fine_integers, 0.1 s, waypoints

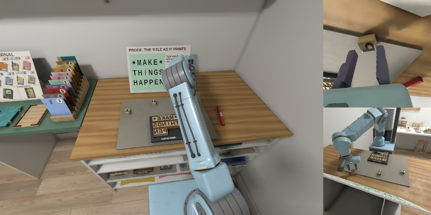R 688 -50 54, 0 1 -100, 45 -89 -1, 36. Camera 19 175 620, 68 -8 -72, -12 -99 0
68812,-5038,5352,-30508,-7254,-23,3595

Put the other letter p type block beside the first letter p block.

68821,-5027,4572,-30510,-7266,-35,3595
